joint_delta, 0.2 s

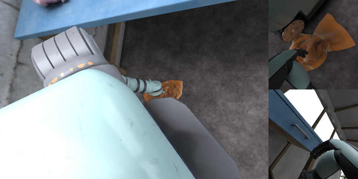R joints 4 51 -7 122 77 21 -36, 544 -271 602, 77 38 -52, 56 0 83, 40, tips 12 13 104, 18 66 105, 4 66 105. L joints 8 25 -37 65 156 46 133, 176 342 146, 2 76 -64, -4 64 76, 81, tips 13 31 89, 18 -110 90, 4 -110 91. Torso joints 4. Base. Head 57 63. Camera 274 53 1018, -25 38 -89, 72 -54 -44

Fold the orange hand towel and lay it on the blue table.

Rt500500500i500500500m500500500 L496501495494503467497500t500500500i500500499m500500500 B500500500 E499499
